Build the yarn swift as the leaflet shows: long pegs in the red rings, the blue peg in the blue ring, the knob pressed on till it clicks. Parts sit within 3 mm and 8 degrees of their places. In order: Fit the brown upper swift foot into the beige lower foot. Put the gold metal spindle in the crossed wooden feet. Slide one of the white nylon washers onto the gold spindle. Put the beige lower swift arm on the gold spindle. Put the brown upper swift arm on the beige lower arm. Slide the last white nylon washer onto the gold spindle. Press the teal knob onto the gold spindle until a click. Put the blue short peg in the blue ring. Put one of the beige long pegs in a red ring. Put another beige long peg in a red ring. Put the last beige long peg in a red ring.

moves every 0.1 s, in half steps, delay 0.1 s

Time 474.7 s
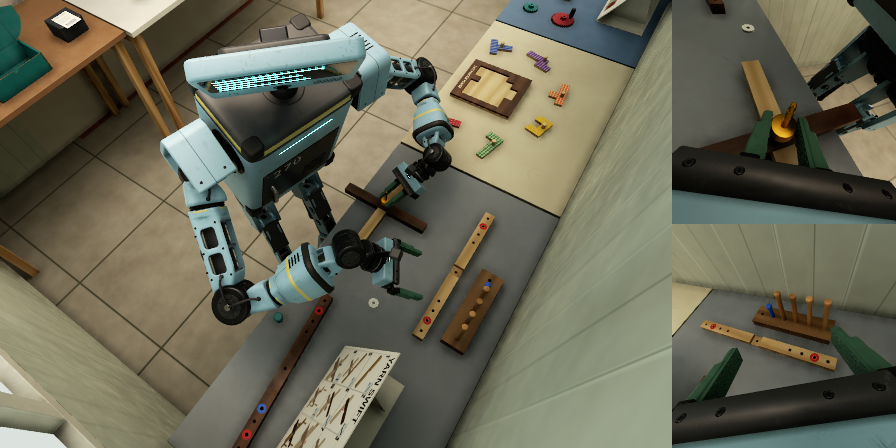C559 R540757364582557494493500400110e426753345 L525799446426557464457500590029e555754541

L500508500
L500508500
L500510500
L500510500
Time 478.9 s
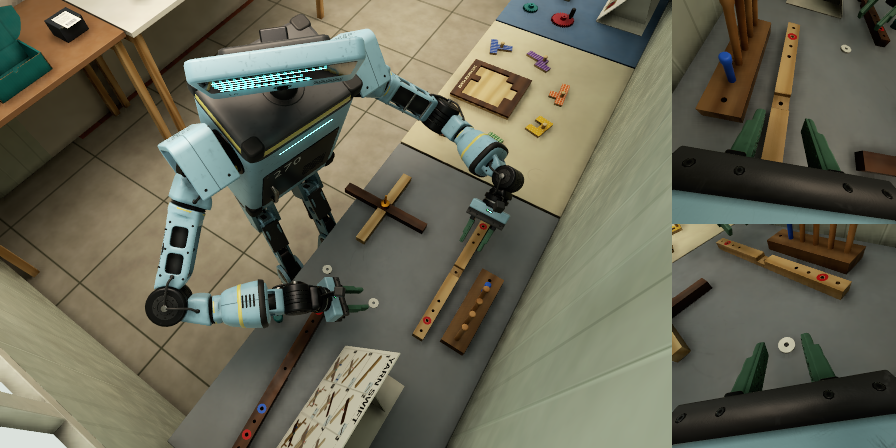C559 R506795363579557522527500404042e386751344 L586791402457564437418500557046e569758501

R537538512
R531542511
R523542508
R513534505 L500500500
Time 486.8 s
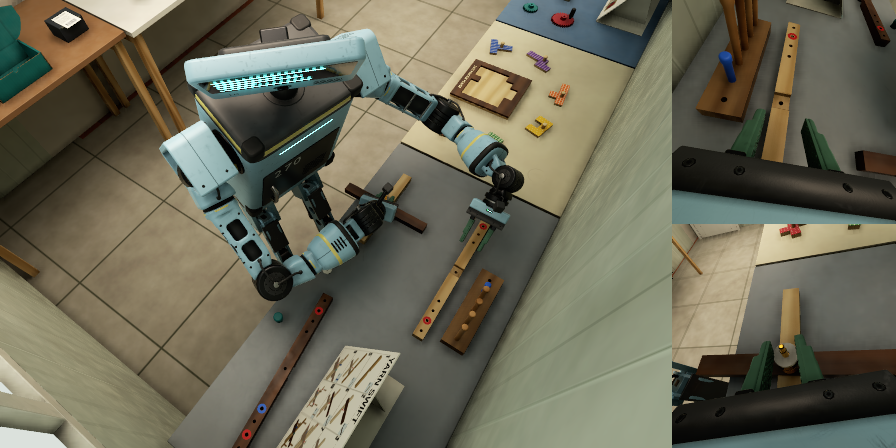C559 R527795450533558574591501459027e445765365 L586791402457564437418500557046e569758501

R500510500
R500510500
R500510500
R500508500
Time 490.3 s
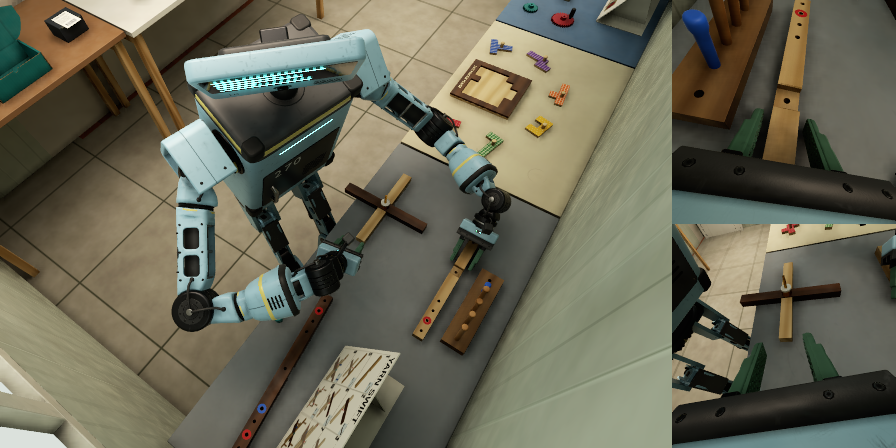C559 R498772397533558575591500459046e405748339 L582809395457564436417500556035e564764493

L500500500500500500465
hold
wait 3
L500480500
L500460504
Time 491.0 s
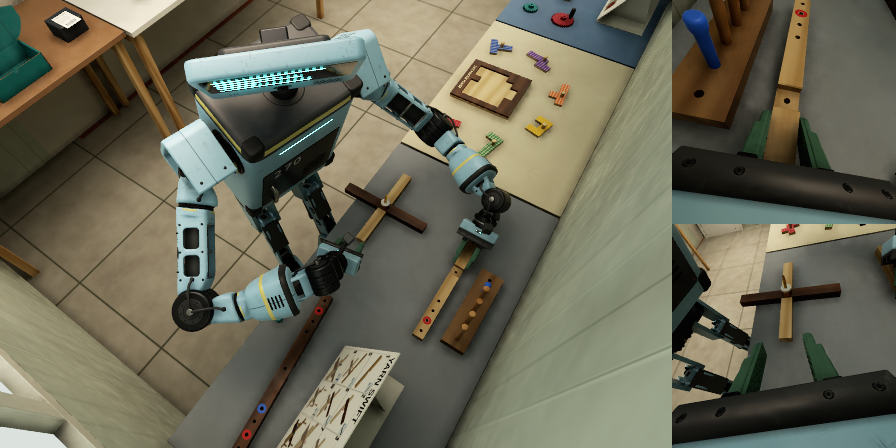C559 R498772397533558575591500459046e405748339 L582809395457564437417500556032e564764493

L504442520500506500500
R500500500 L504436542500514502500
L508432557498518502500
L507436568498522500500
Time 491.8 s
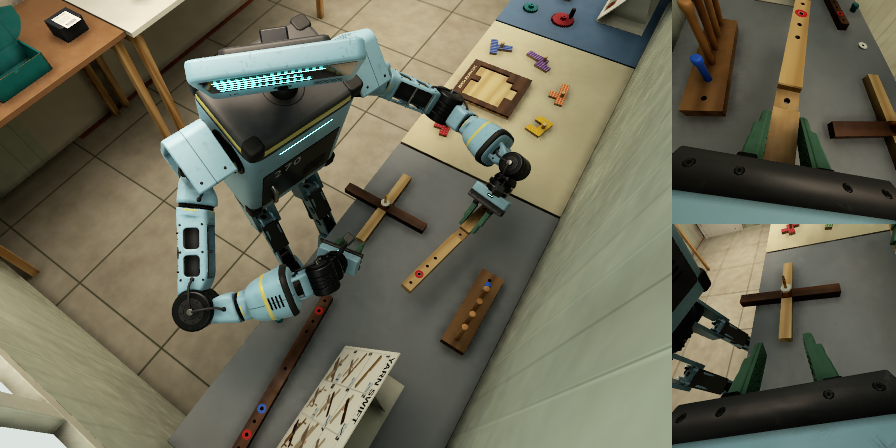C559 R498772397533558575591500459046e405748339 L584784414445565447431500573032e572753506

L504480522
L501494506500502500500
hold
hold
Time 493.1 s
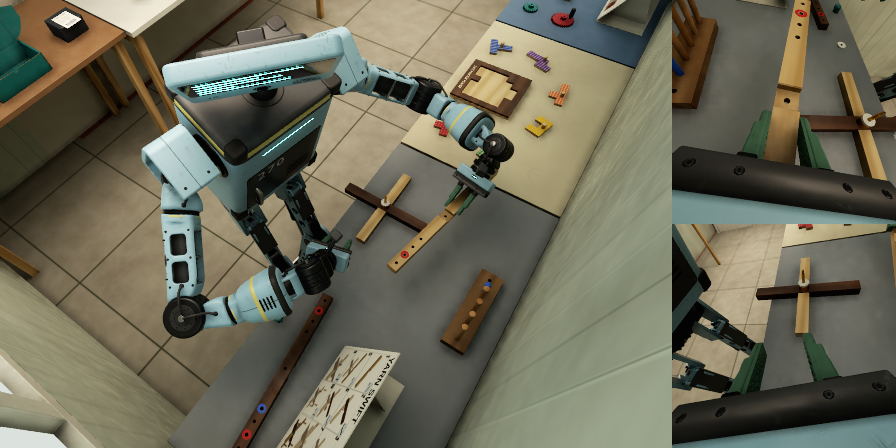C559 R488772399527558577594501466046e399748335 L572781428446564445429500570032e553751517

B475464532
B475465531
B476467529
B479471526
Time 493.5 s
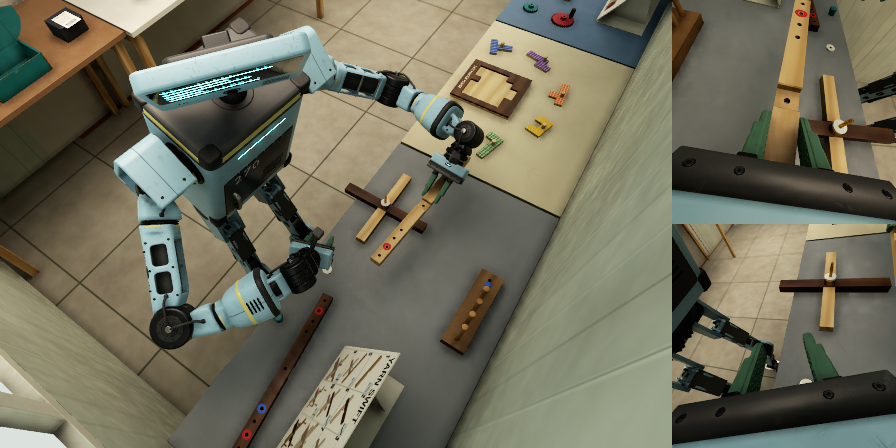C559 R475772401520558579597500476046e393748328 L556780437452564440422500563032e529751524

B483476523
B486481518
B490487512
B495493506
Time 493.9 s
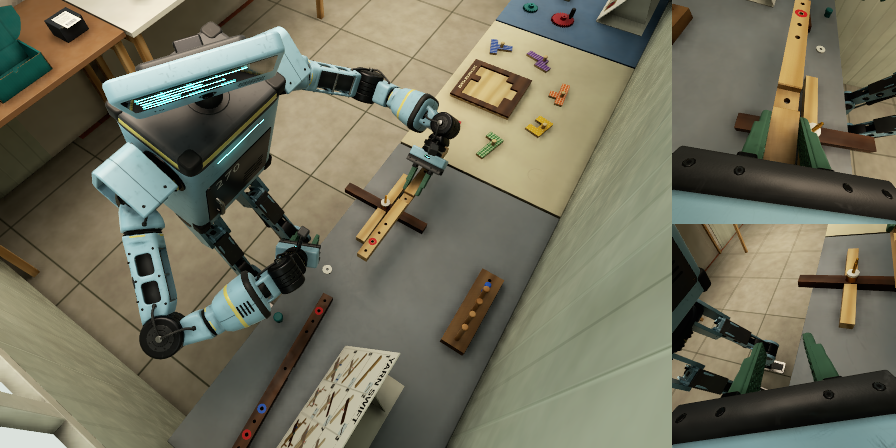C559 R465772402514558580598500482046e389748324 L544780444456564437418500557032e511751528

hold
hold
hold
hold
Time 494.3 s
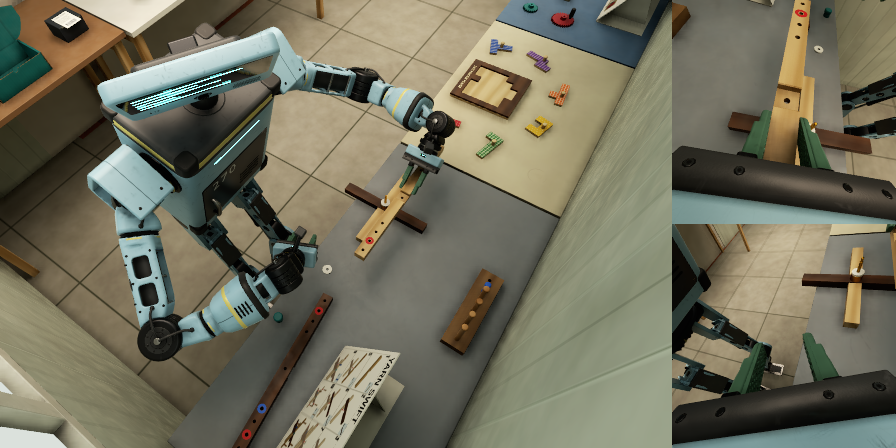C559 R464772402513558581599500483046e388748323 L542780444457564437417500556032e508751529

hold
hold
hold
L489504509
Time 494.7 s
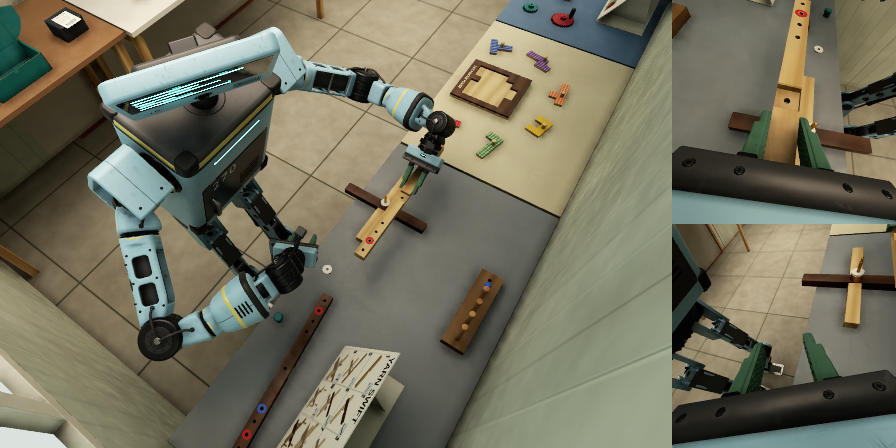C559 R464772402513558581599500483046e388748323 L542780444457564437417500556032e508751529

L476508519
L467512528
L463514532500500500500
L463518532
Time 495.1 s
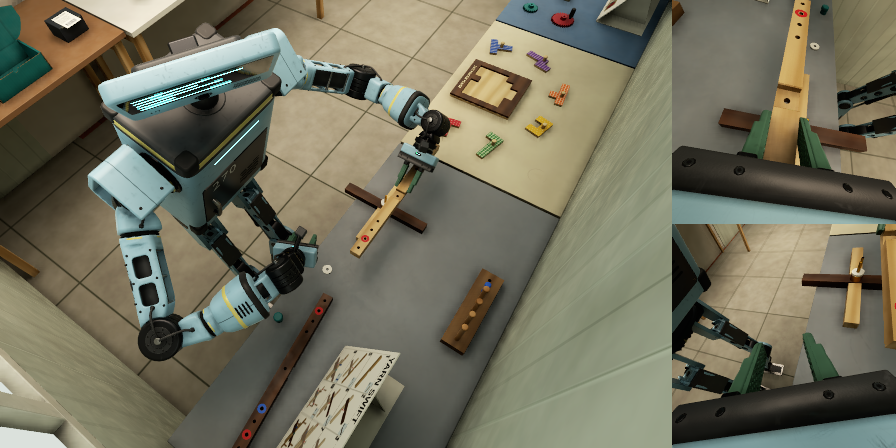C559 R464772402513558581599500483046e388748323 L538782448457564437417500556032e505751534

L469516527
L480516516
L491516507
L496512502
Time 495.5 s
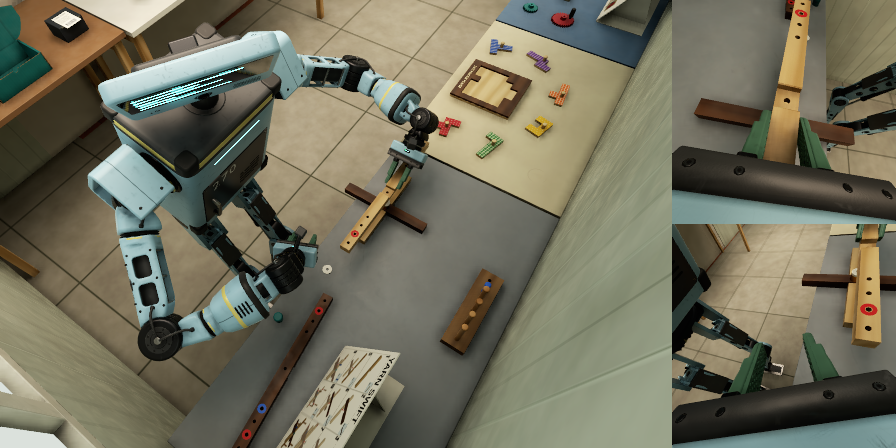C559 R464772402513558581599500483046e388748323 L531786453457565437417500556032e501750542

hold
hold
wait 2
L500500498
L500502498
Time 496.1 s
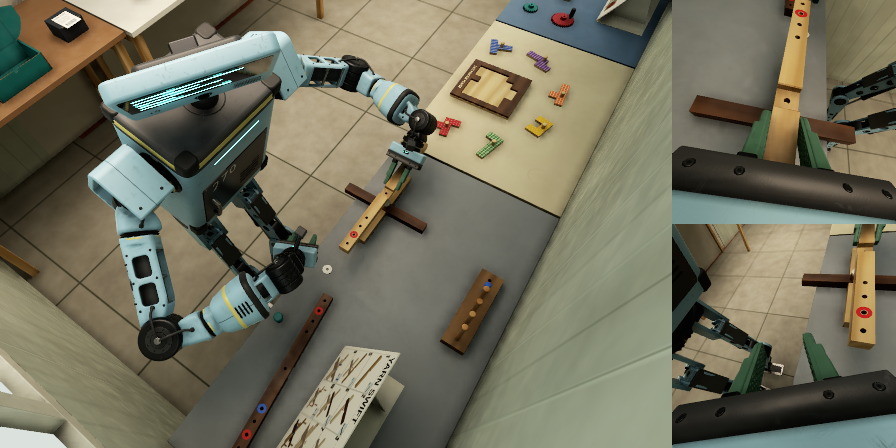C559 R464772402513558581599500483046e388748323 L531788454457565437418500557032e500750542

L500504498500500500500
L500506500
L500508500
L500510500
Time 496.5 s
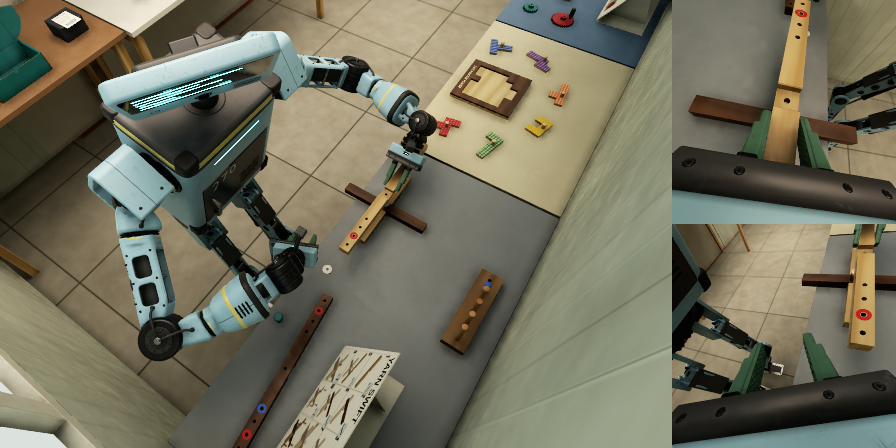C559 R464772402513558580599500483046e388748323 L531789453457565437418500557032e500751542

L500510500
L500510500
L500510500
L500510500
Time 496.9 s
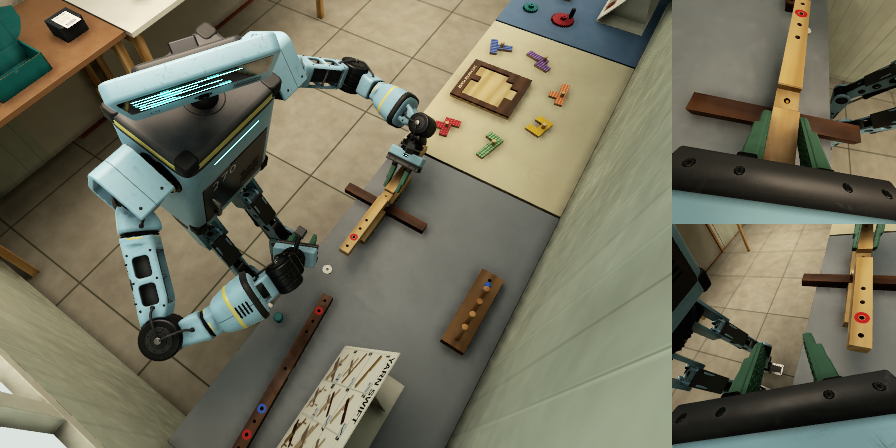C559 R464772402513558580599500483046e388748323 L531791453457565437418500557032e500752541

L500508500
L500510500
L500510500
L500510500
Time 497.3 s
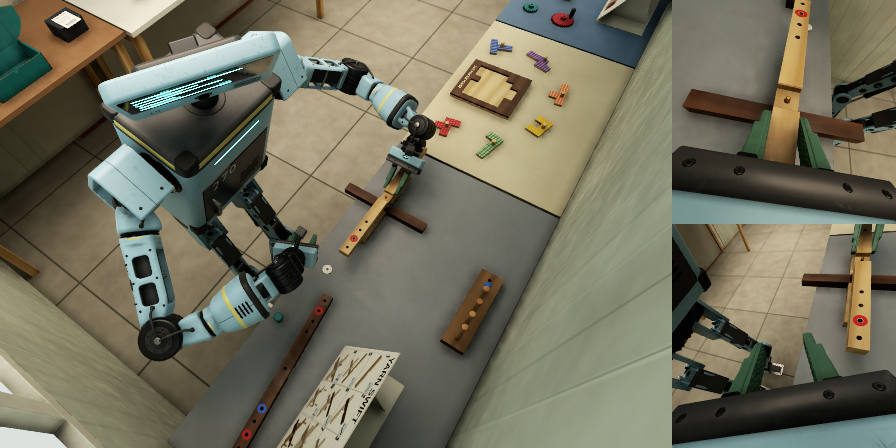C559 R464772402513558581599500483046e388748323 L531793453457565437418500557032e499752541

L500510500
L500510500
L500508500
L500508500
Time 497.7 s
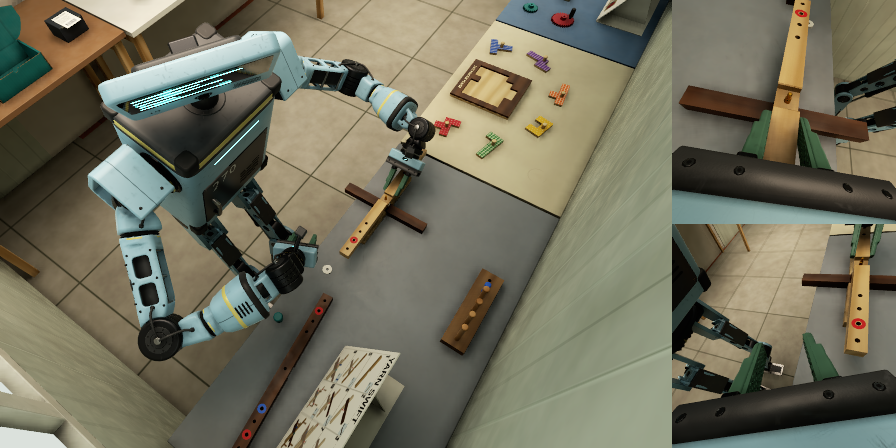C559 R464772402513558581599500483046e388748323 L531795453457565437418500557032e499753540

L500508500
L500506500
hold
L500500500
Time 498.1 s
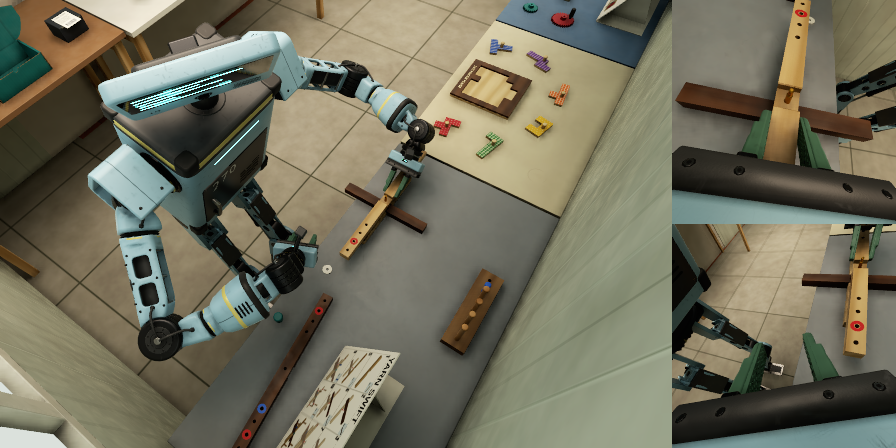C559 R464772402513558581599500483046e388748323 L531797454457565437418500557032e499754540

hold
hold
hold
L500500500500500500516
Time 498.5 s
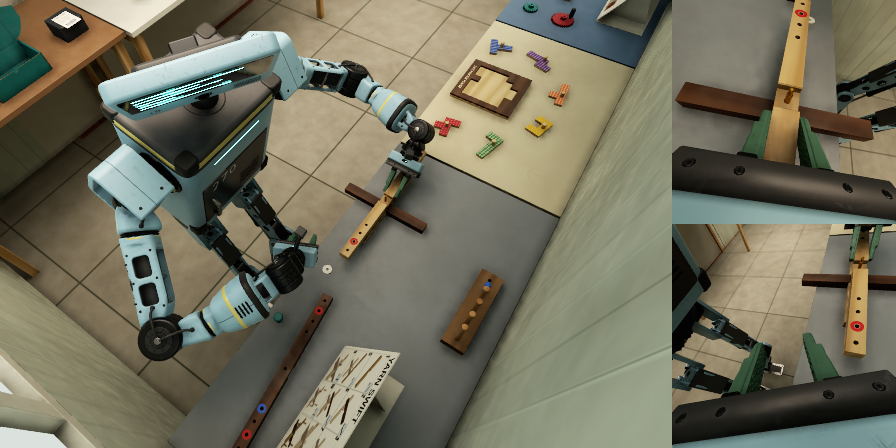C559 R464772402513558581599500483046e388748323 L531797454457565437418500557032e499754540

hold
hold
hold
hold
hold
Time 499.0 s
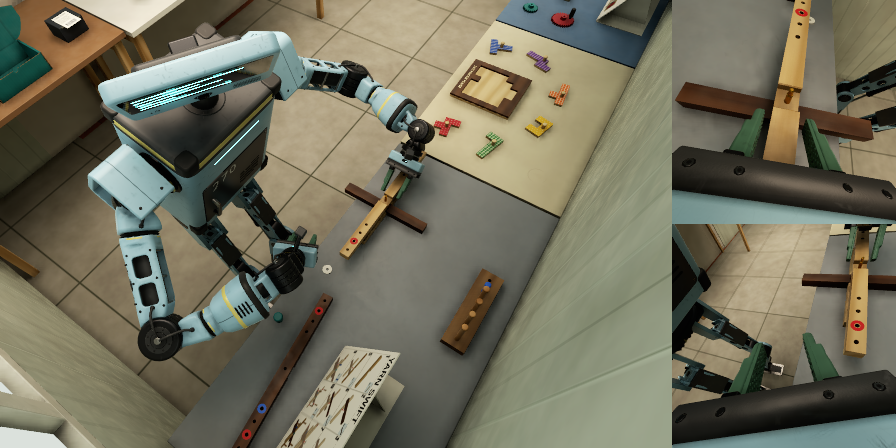C559 R464772402513558581599500483046e388748323 L531797453457565437418500557048e499754540

R499504476500502500506 L502480504
R501508450500504500500 L505460508
R500510426498506500500 L507450511
R501514409498506500500 L505454510
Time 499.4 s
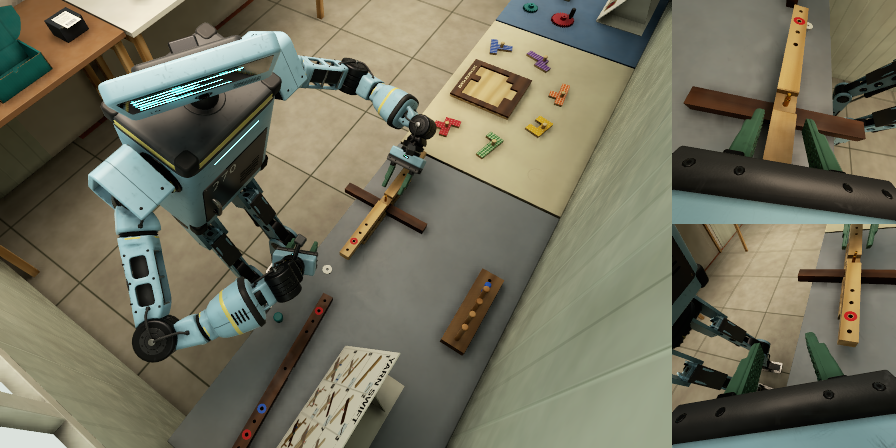C559 R464774393515558580598501481052e384746321 L532791455457565437417500556048e500751542

R501516397498508500500 L505470506
R501516393498508500500
R499516394498508500500
R497518394498508500500 L500500500
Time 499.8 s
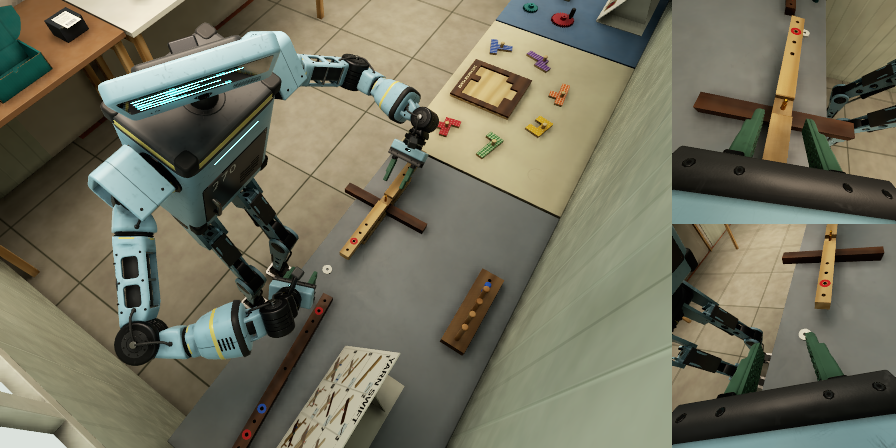C559 R464777373519559578597500476052e378744319 L532787456457565437418500557048e500749543

R493518394496510500500
R489520393496510500500
R483520395496510500500
R479522398498510502500
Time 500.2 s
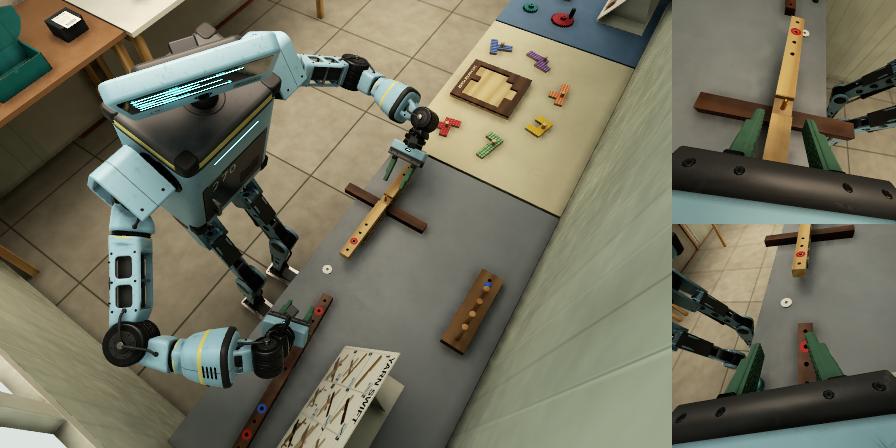C559 R462781350525561576595500469052e373742318 L532787456457565437418500557048e500749543

R473522396498510502500
R469522399496512500500e485486493
R462522401496512500500e483484494
R458522404496512502500
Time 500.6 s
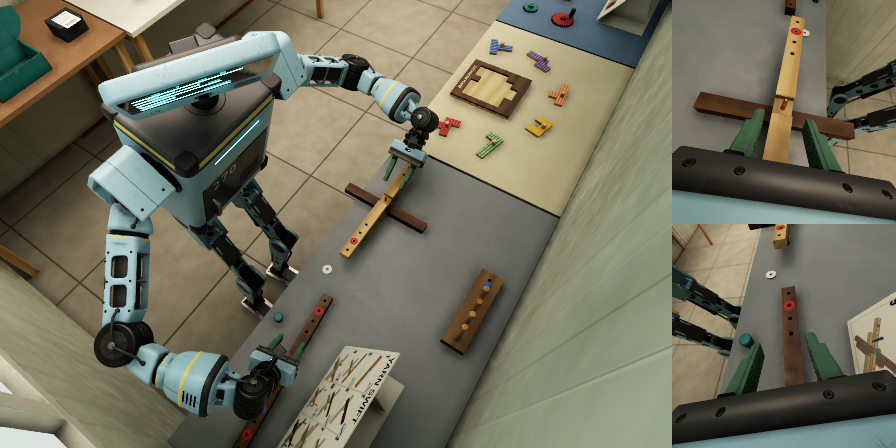C559 R456786328530562572592500461052e370740317 L532787456457565437418500557048e500749543

R454524410496512502500
R453522418496510500500
R459518432498508500500
R471514451498506500500
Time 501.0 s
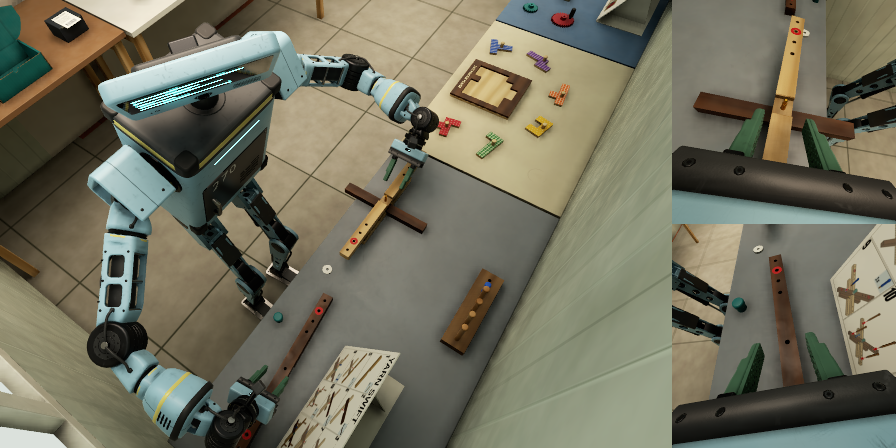C559 R447790309536564568589500454052e367738317 L532787456457565437418500557048e500749543

R485508475498504502500
R495502492
R500500500500500500500
hold
hold
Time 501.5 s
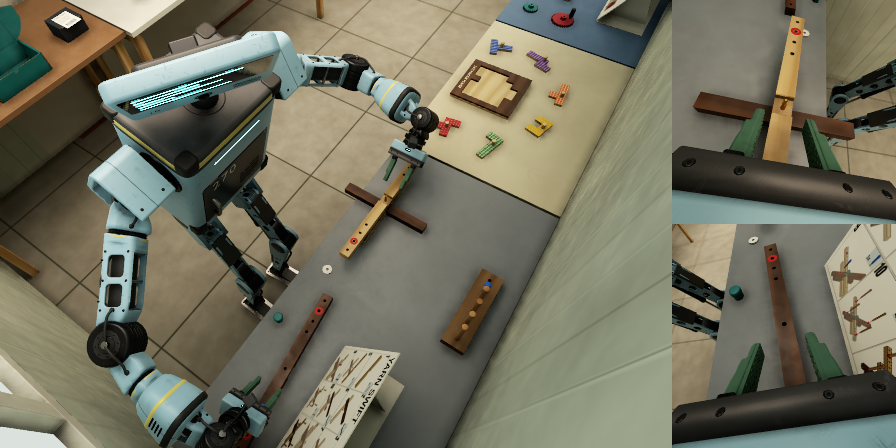C559 R444792304537564567588500452052e367738317 L532787456457565437418500557048e500749543

R505514508
R510528515
R512542521
R512548523
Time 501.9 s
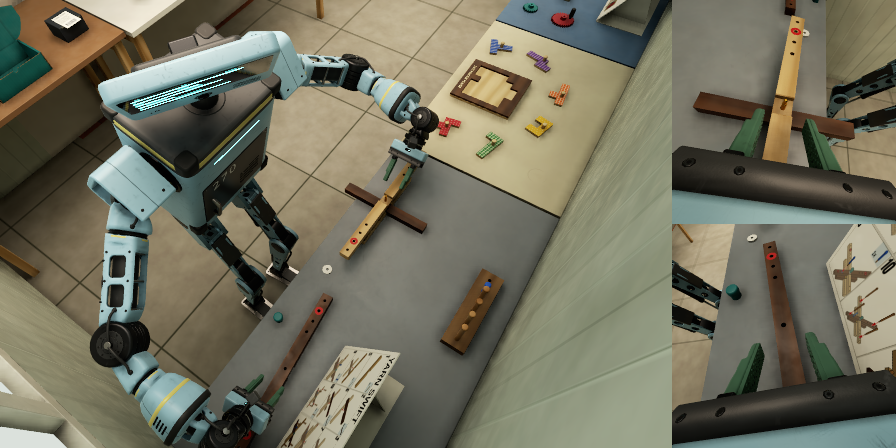C559 R445797307537564567588500452052e368741318 L532787456457565437418500557048e500749543

R510548521500498500500
R508544517
R507534511
R505526508
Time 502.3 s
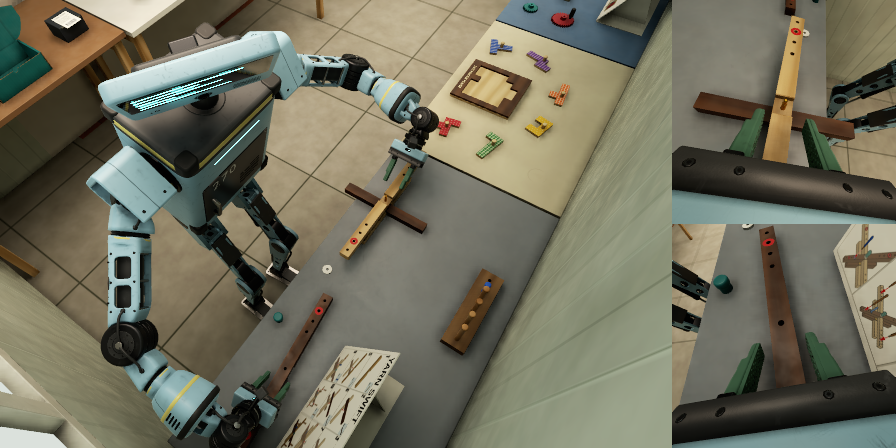C559 R447805310536564568588500453052e371744319 L532787456457565437418500557048e500749543

hold
R500504500
hold
hold
R500500500500500500460
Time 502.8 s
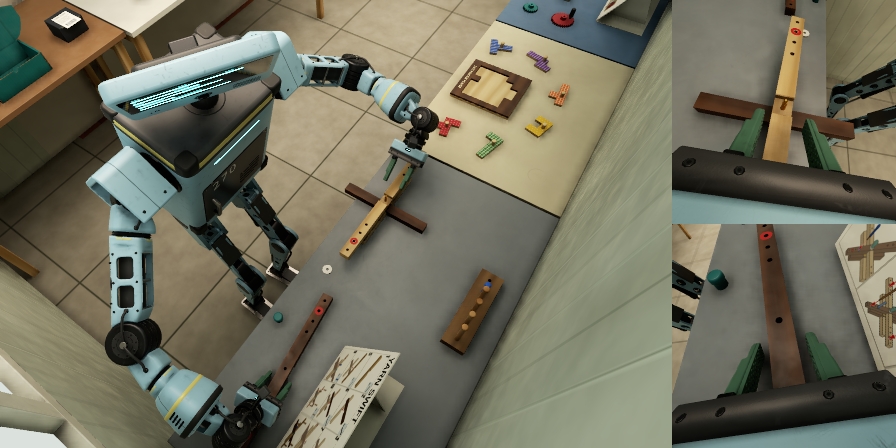C559 R447808311536564568588500453052e372746320 L532787456457565437418500557048e500749543

R500500500500500500460
R500500500500500500460
R500500500500500500467
hold
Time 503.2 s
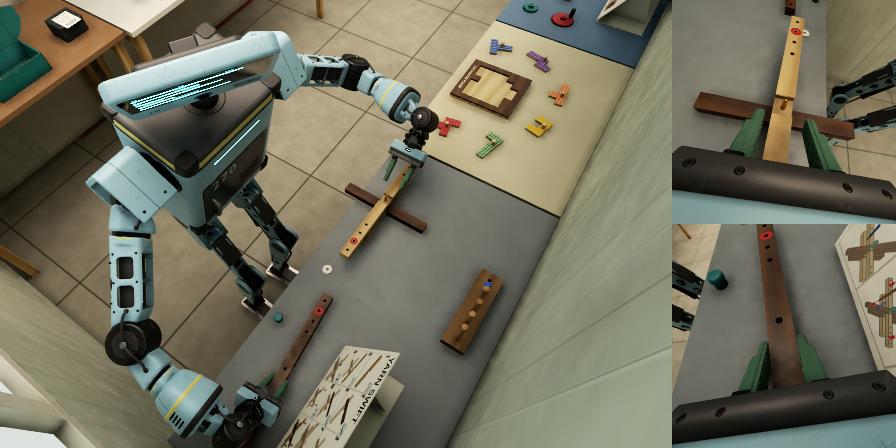C559 R448808311536564568588500453032e372746320 L532787456457565437418500557048e500749543

hold
R502476504 L500484500
R505452508 L500466500
R511426507500502500500 L500450502
R519414508500504500500 L498446502
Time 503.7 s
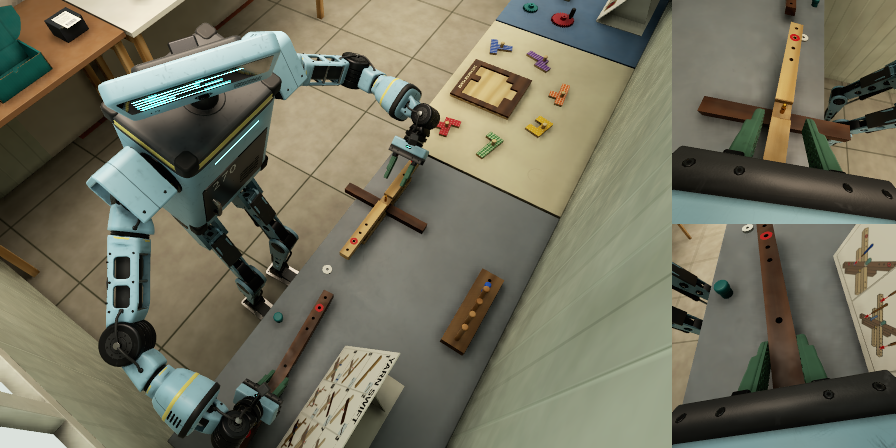C559 R448801312536565567588500453032e370744319 L532782455457565437417500556048e501748543

R546418499502514500500 L500450502
R575434490502524500500 L500460500
R592450492502530498500 L500476500
R593458500500534498500
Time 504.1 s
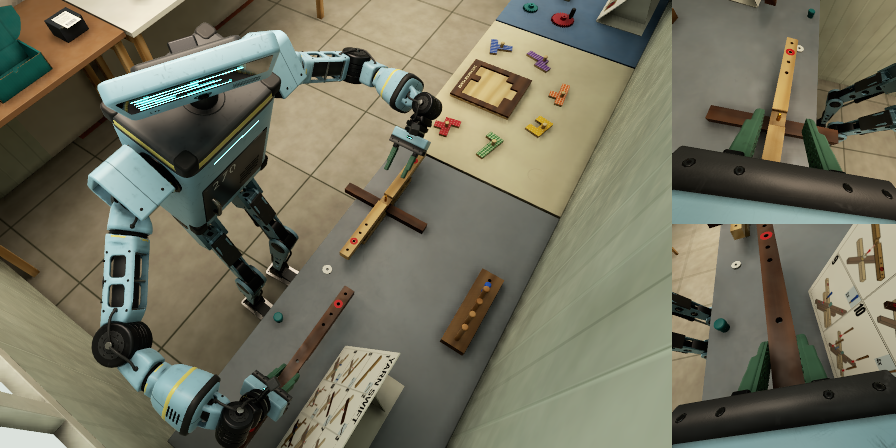C559 R463785311546565561579500439032e371738317 L532772456457565437417500556048e502744545

R577462524500536500500e504488496
R561462548500536498500e483486494
R545466568502534498500e471486495
R532470575502530498500
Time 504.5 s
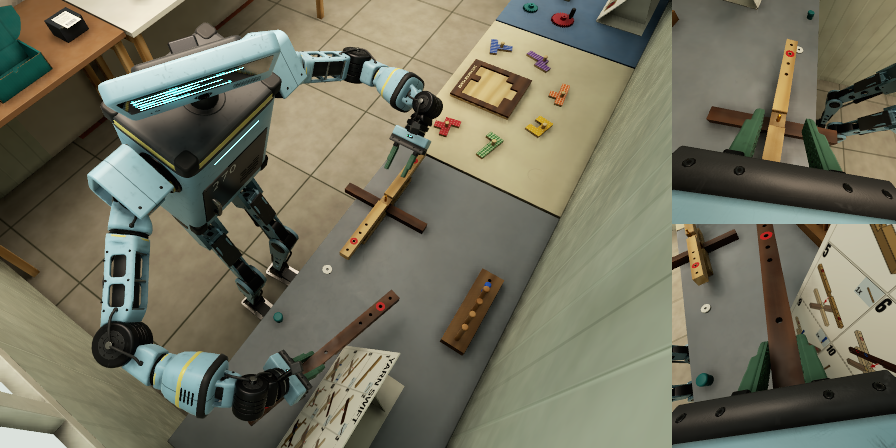C559 R476778318559565547562500422032e371736316 L532772456457565437418500557048e502744545

R521472568500524498500
R512480555502516500500
R505488530502508500500
hold
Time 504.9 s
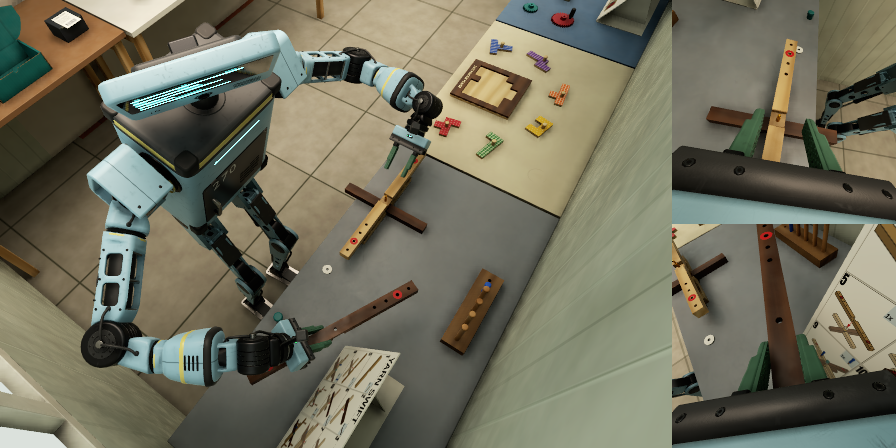C559 R480773331567565537549500413032e367734315 L532772456457565437418500557048e502744545

hold
hold
hold
B500501499
B499503499
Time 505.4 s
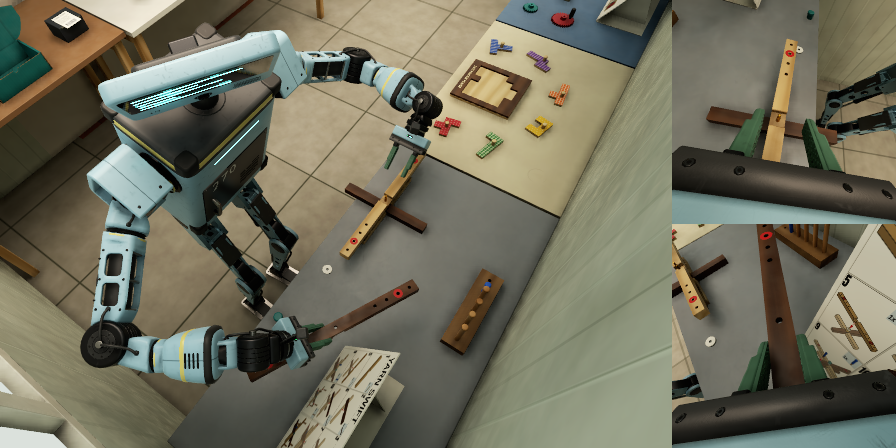C559 R480773331567565537548500412032e366733315 L532772456457565437418500557048e503744545

B498506498
B497508497
B496510495
B496512494
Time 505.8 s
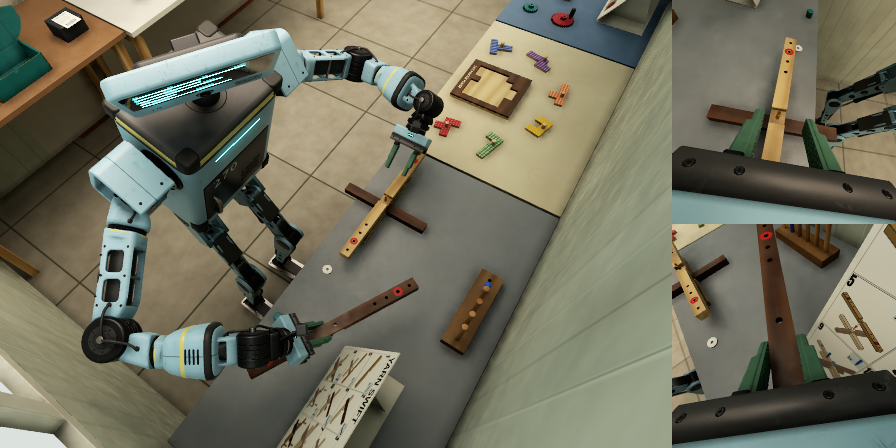C559 R480773334567565536548500412032e366733319 L533772458456565438418500557048e504744547

B495514494
B494515493
B493517492
B493520491
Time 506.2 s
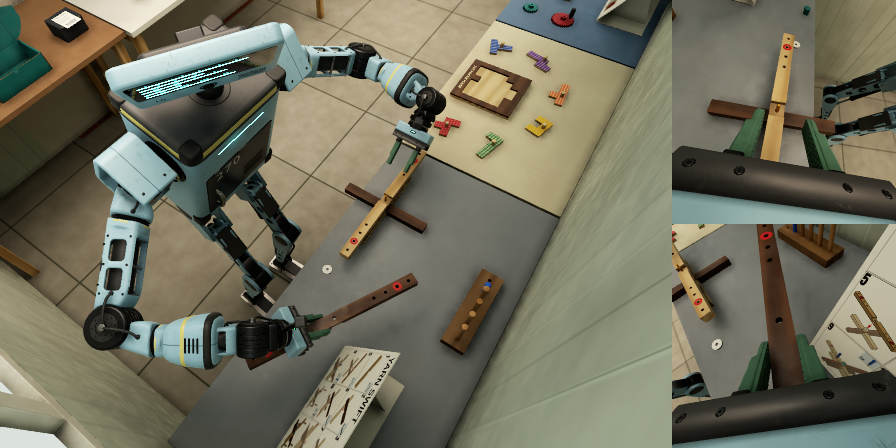C559 R479773338568565535546500411032e365734324 L535772461455565438419500559048e507744550

B492522491
B491524490
B491525488
B490527487
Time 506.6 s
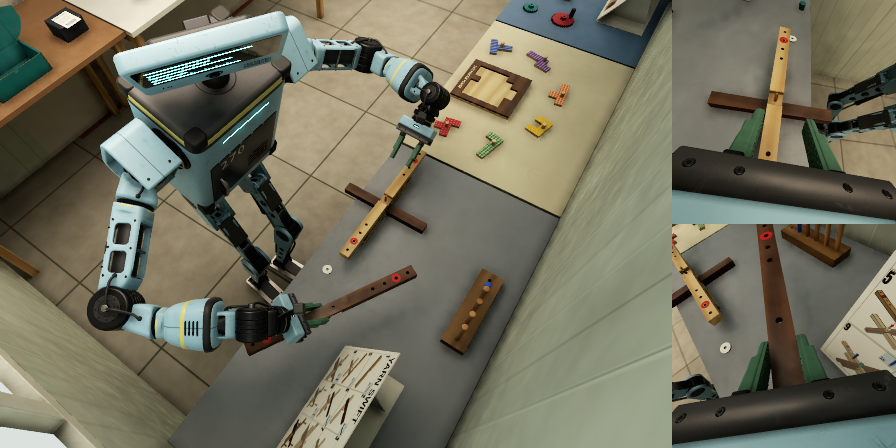C559 R478773346569565533543500410032e364734335 L537772467453565440421500561048e512744557

B489529487
B489530487
B489531486
B488533485
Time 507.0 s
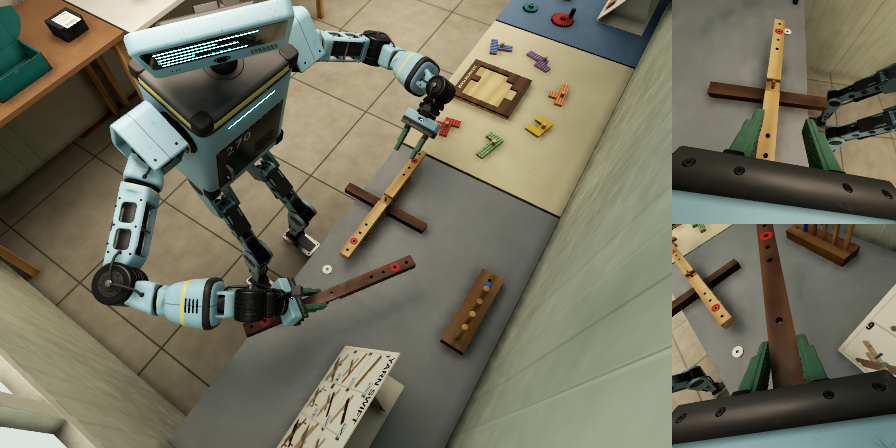C559 R477773357570565530539500408032e362733353 L542772476451565442424500565048e522744567

B488534485
B487536484
B487537484
B486537483
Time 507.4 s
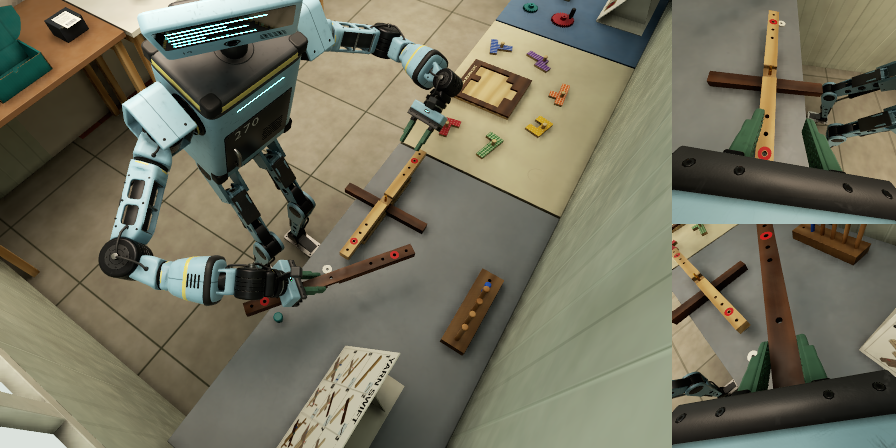C559 R477773369571565527535500406032e362734371 L547772484448565444427500568048e531744577

B486538483
B486539483
B486539483
B486540482
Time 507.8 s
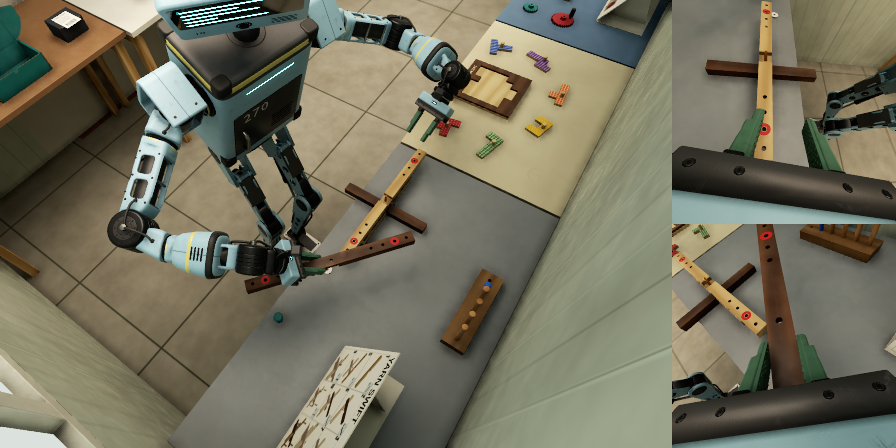C559 R477773381573565523530500405032e362733385 L552772493445565447430500572048e539744585

B485541481
B485541481
B485541482
B485541482
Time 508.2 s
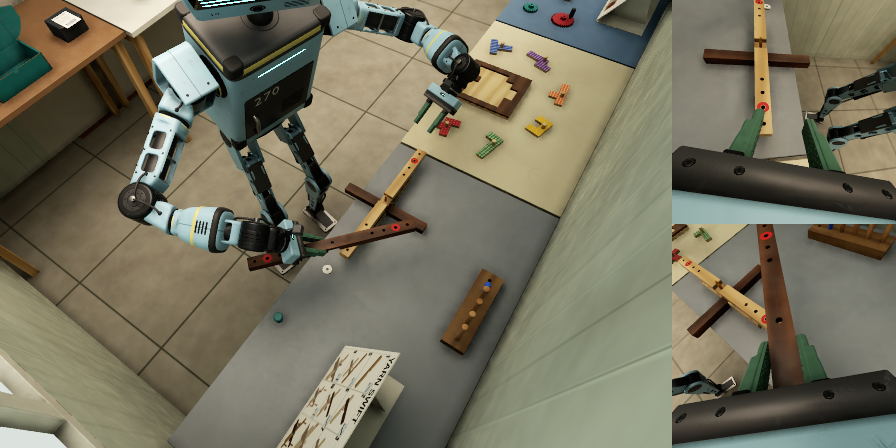C559 R478773395574565519525500403032e363734405 L559772502442565450434500575048e551744595

B485541481
B485541481
B486541482
B486540483
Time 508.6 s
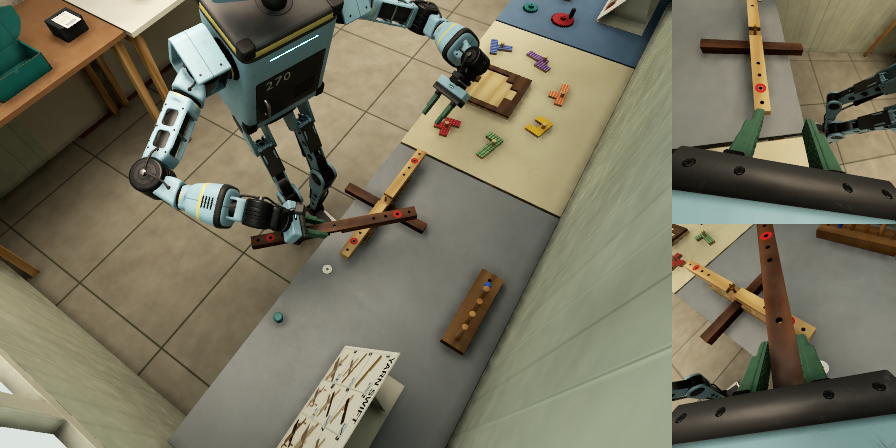C559 R479773409575565515520500402032e365733425 L566772512440565453439500579048e564744604

B486539483
B486538483
B486538483
B486537483
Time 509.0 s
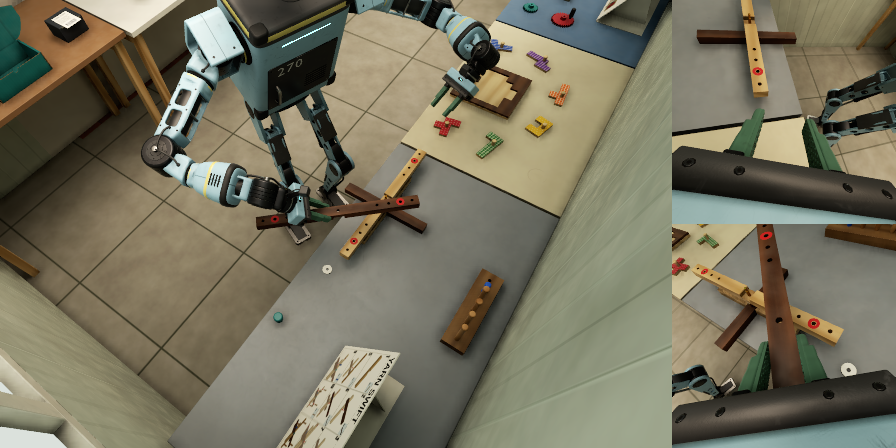C559 R482773422575565511514500401032e369734445 L574772520437565456443500582048e576744613

B487536484
B488535484
B488534485
B488533485
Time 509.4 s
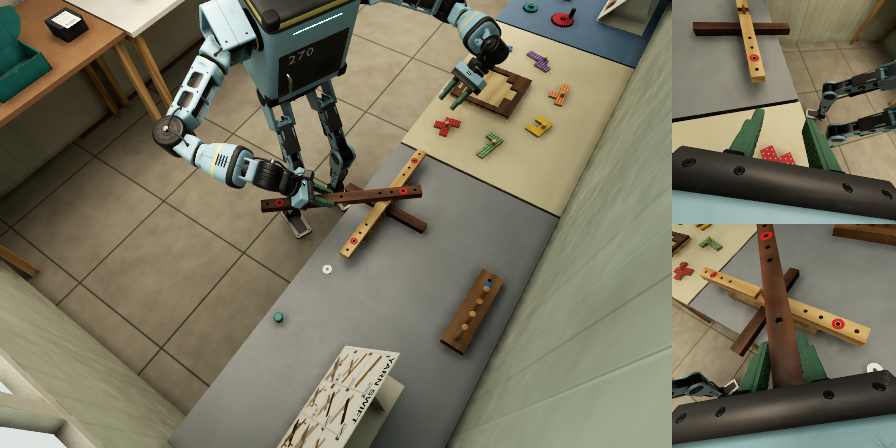C559 R484773434576565507510500400032e373733462 L581772527435565460447500585048e588744620

B488531486
R500498500500500498500 B489529487
B490528488
B490527488
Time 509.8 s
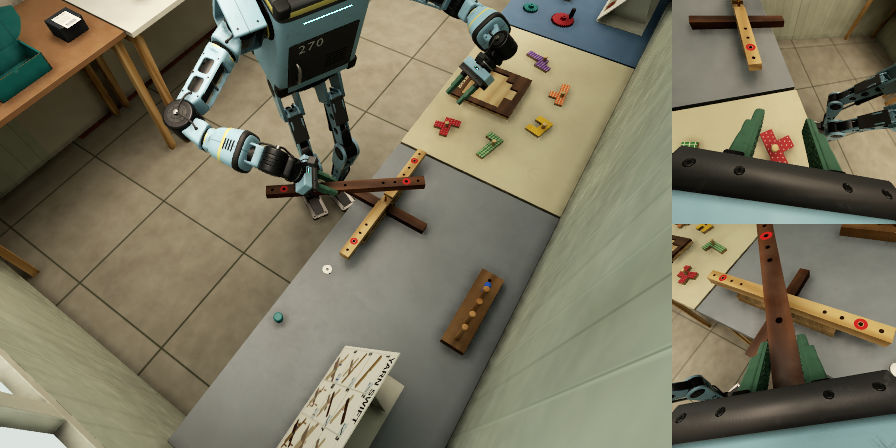C559 R487773444576564504505500400032e377734478 L588772534434565462450500587048e599744626

B491525489
R500500502 B492523489
B492521490
B493519491
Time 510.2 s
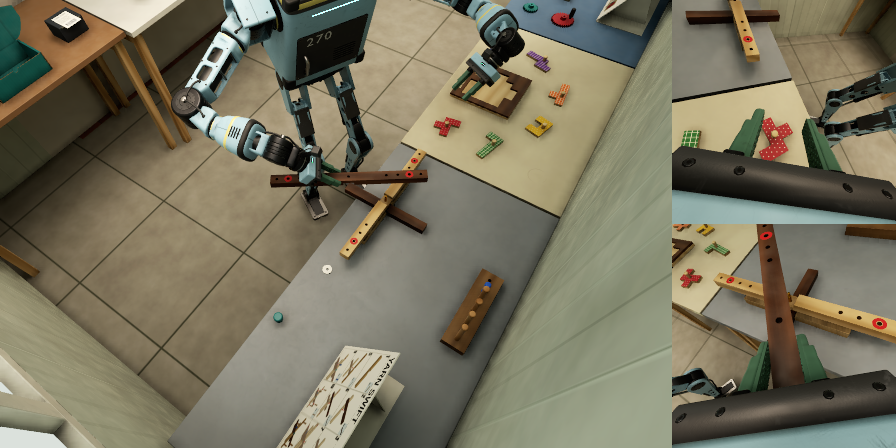C559 R490773452576564502502500400032e381734490 L593772538433565464453500588048e608744630

B494517493
B494515494
B495513494
B496511495
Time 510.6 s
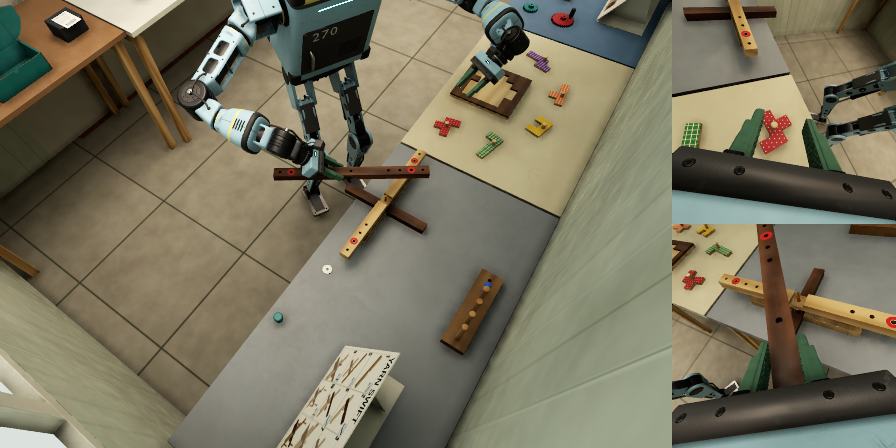C559 R492773458576564500500500400032e384734498 L597772541432565466455500589048e614744633

B497509496
B498506497
B498504498
hold
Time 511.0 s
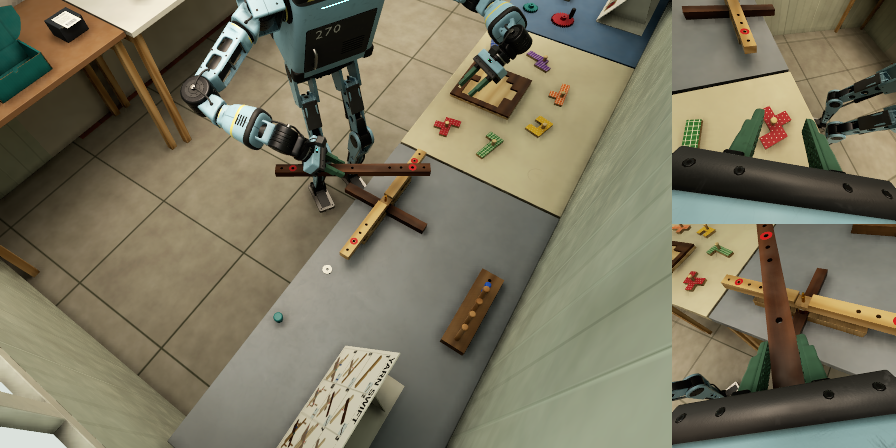C559 R493773460576564499499500400032e385734502 L599772542431565467456500590048e617744634

hold
hold
hold
hold
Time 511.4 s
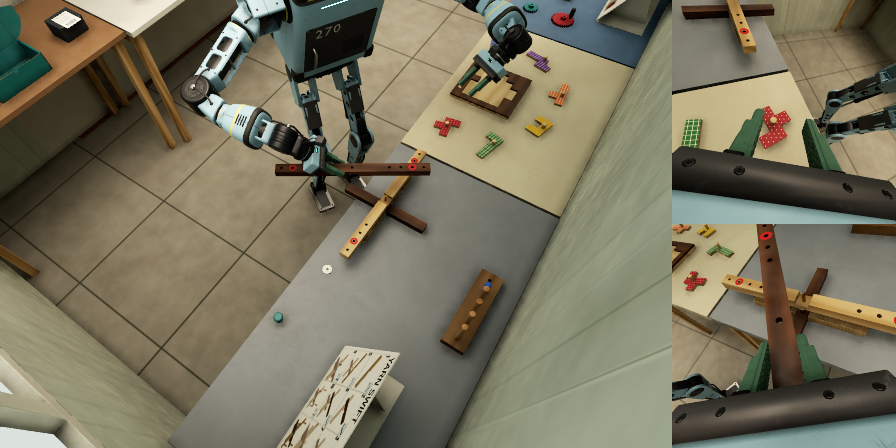C559 R492773460577564499499500400032e385734503 L599772543431565467456500590048e617744635

R502500502
R514502501500506500500
R528506501500514500500
R544508501500522498500
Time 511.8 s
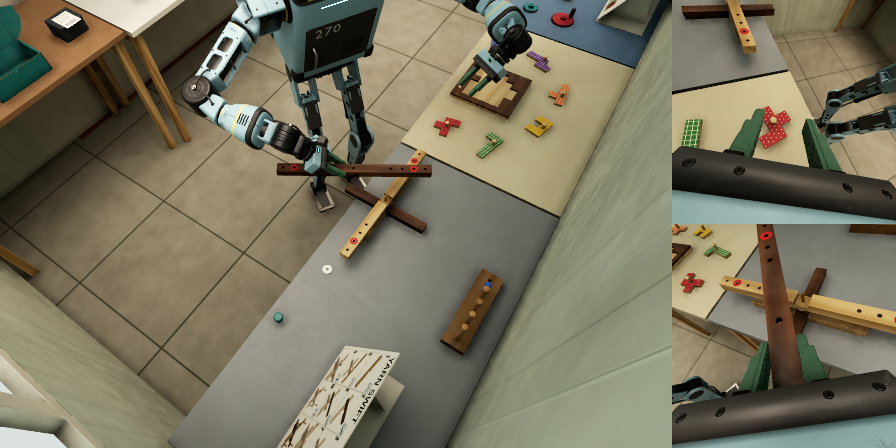C559 R495774460576565495493500400032e387734502 L599772543431565467456500590048e617744635

R557512502500526498500
R564514501500528498500
R567514503500530498500
R566514501500532500500
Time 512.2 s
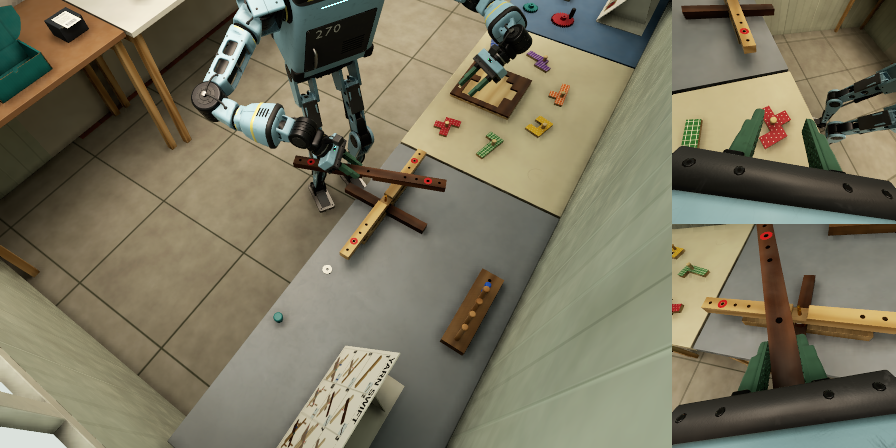C559 R507776461574564481475500403032e393737500 L599772543431565467456500590048e617744635

R567516503500532500500
R562514502498530498500
R559512502498528498500
R546508501500522498500
